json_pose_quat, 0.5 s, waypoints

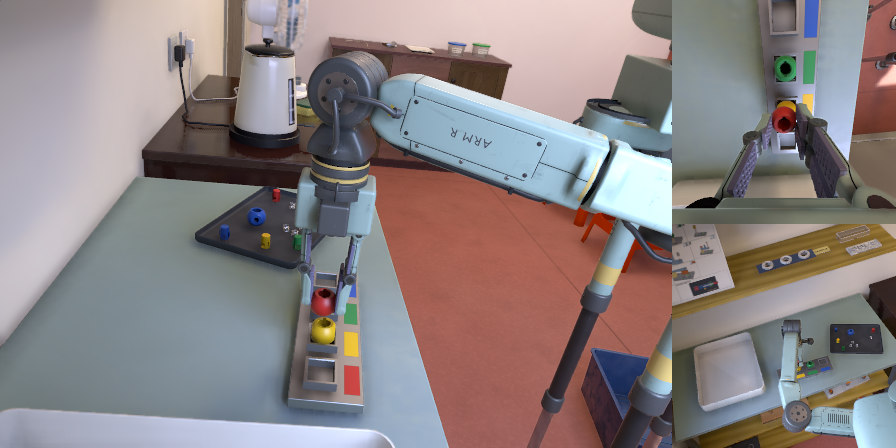R 629 309 90, 0 -1 -100, -100 -9 0, 28. Camera 579 837 440, 8 -90 -44, -98 -14 11
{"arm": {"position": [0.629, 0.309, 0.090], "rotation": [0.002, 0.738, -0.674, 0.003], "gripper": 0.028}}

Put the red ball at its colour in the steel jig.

{"arm": {"position": [0.617, 0.375, 0.068], "rotation": [0.000, 0.750, -0.661, 0.000], "gripper": 0.000}}
